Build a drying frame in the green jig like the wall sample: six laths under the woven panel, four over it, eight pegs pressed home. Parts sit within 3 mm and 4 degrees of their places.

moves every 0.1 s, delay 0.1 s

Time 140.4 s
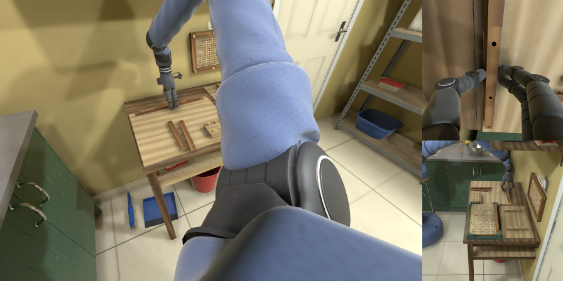C542 R444634481500600501544501410024t500476676i515522678m485523678e506485404 E437542

Rt500499500i500496500m500496500
Ri500501500m500496500
Rt500502500i500499500m500499500
Rt500510498i500496499m500497499
Rt500515495i500491497m500493497
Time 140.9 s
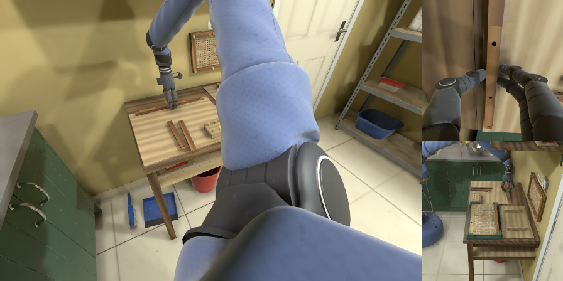C542 R444634481500600501544501410021t500477677i515521678m485521678e506485404 E437542

Rt500514494i500490496m500491496
Rt500514495i500488496m500489496
hold
hold
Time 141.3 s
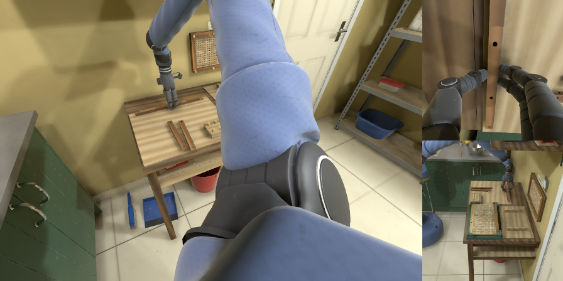C542 R444634481500600501544501410019t500479676i515521677m485521678e506485404 E437542

R500492498
R501485498
R503476498
R508470497
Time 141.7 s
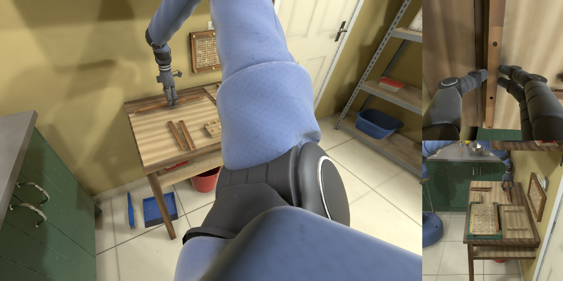C542 R445629481499600501544501410019t500479676i515520678m485521678e507482402 E437542

R518470496
R529475494499499500500
R540483493
R546491492
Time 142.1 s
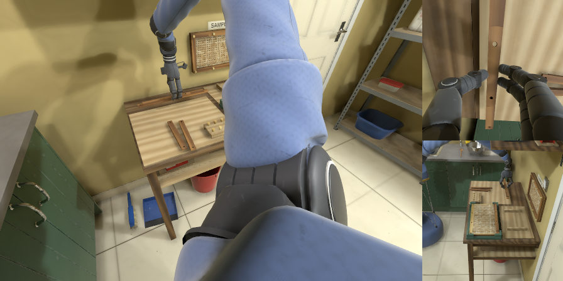C542 R456619479499600500544501410019t500479676i515520677m485521678e518474399 E437542

R549496491
R549497490
R550498490
R550497490e530495494
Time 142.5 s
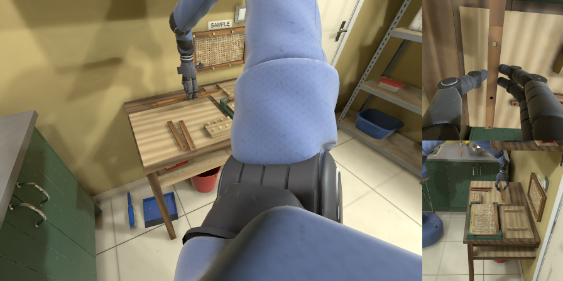C542 R477618475499600500544501410019t500479676i515520677m485521678e535471395 E437542

R551498490e529495493
R551498491e528496492
R551498491e527497492
R550498491e526497491
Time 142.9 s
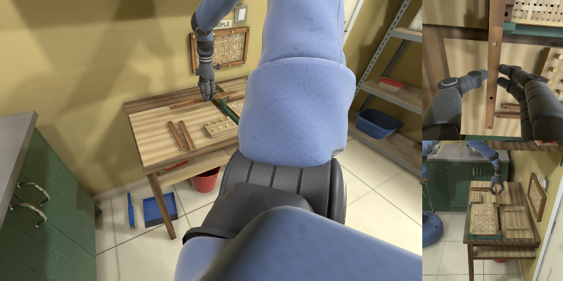C542 R497619472499600500544501410019t500479676i515520677m485521678e546468391 E437542

R550498490e524497491
R550498490e523497490
R551498490e522497490
R551498491e520497490
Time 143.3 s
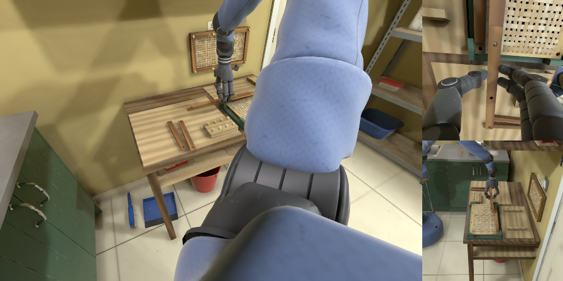C542 R521619468499600500544501410019t500479676i515520677m485521678e561464383 E437542

R550498491e519497490
R550497491e519498490
R551497491e518498491
R551498490e516499491
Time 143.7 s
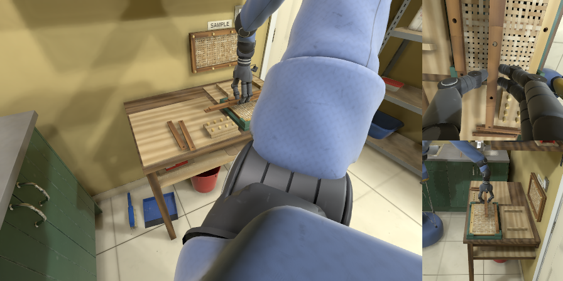C542 R543619464499600500544501410019t500479676i515520677m485521678e570461377 E437542

R550499490e515500492
R550498491e515501492
R551497491e515501493
R550498491e514502494
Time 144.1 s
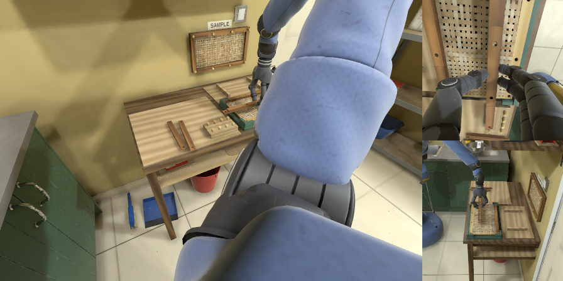C542 R565619460499600500544501410019t500479676i515520677m485521678e577459371 E437542

R547501491e513504496
R544504492e512507499
R533506494e510509502
R522508495e507510506
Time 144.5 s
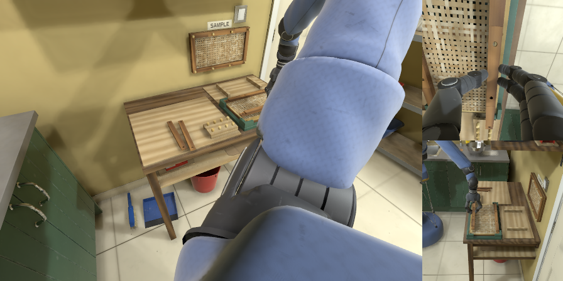C542 R583621457499600500544501410019t500479676i515520677m485521678e582460368 E437542

R511507497e504509507
R505504498e502508507
Re500506506
hold
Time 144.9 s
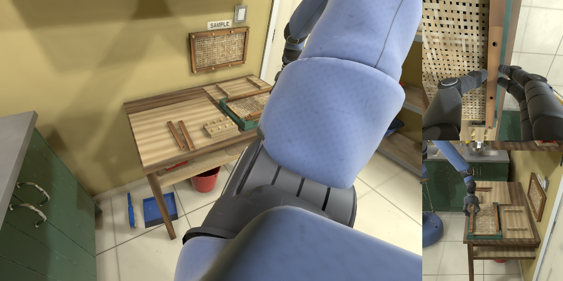C542 R587624457499600500544500410019t500479676i515520677m485521678e583461369 E437542

hold
hold
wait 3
R499499500
hold
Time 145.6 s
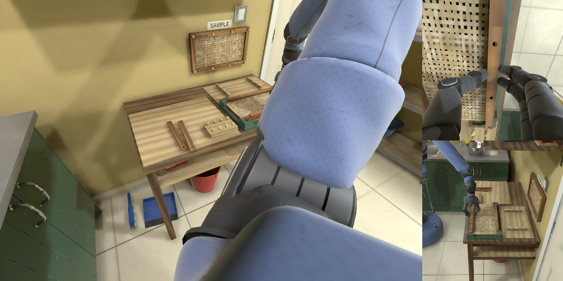C542 R586624457499600500544500410019t500479676i515520677m485521678e583461369 E437542

hold
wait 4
R499501500500501499500
R499504500499501499500
R499505500
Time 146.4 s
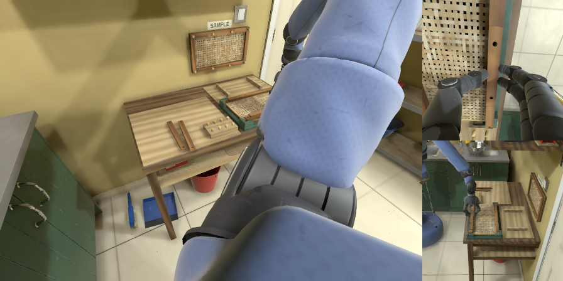C542 R586624457500600500543500410019t500479676i515520677m485521678e582462371 E437542

R500505499
R500504499
R500503498
R501501498
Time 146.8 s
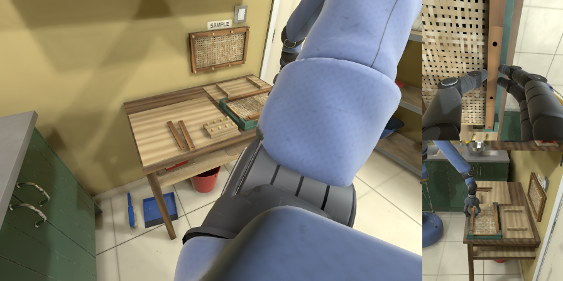C542 R586627457500600499543499410019t500479676i515520677m485521678e582464372 E437542

R501500497
hold
hold
hold
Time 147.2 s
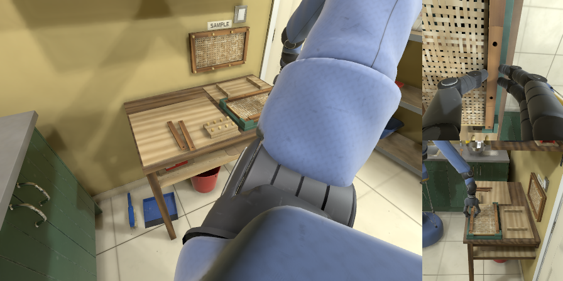C542 R586627457500600499543499410019t500479676i515520677m485521678e583464372 E437542

R500499498t500507498i500494499m500494499
R500498498t500499500i500499500m500499500
Rt500499500i500501500m500501500
Rt500498500i500503500m500503500
Rt500498500
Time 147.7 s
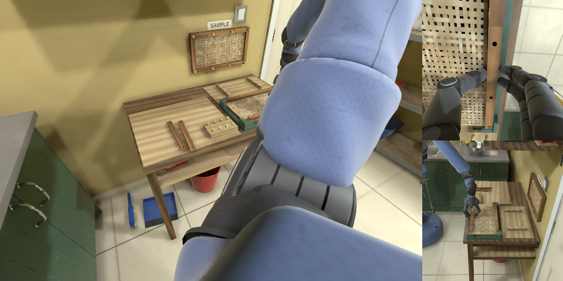C542 R586627457500600499543499410021t500477676i515521678m485521678e583464371 E437542

hold
R500497499
R499493498
R497488497t500499500
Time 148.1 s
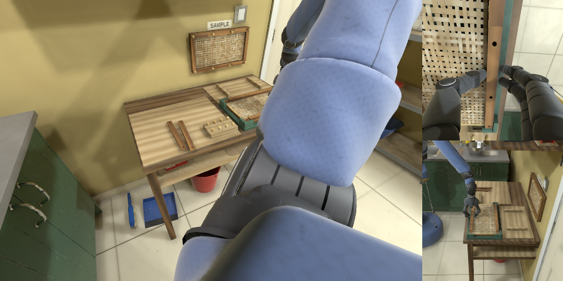C542 R586627457500600499543499410026t500476676i515524678m485524678e582463371 E437542

R489483491i500501500
R481481485500501500500t500499500m500501500
R472485479500504500500t500499500
R464491475500508500500
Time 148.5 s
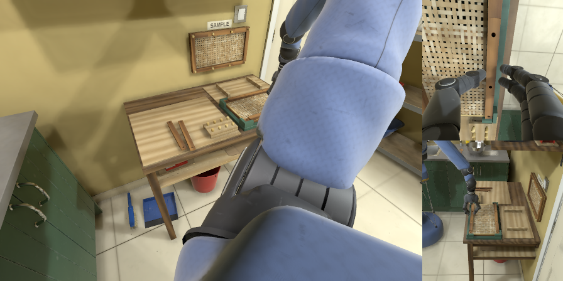C542 R580621452501600499542499409027t500475677i515524678m485524678e581457366 E437542

R461496473500512500500t500499500
R460498473500515500500
R462498474500516500500
R464498475499517501500
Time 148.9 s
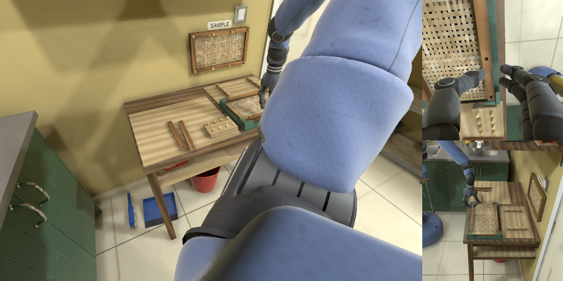C542 R565619443501600500527500404028t500474677i515525678m485525678e582454362 E437542

R467498477499517501500
R469499478500517500500
R470499479500517500500
R471499480500518501500e502505504
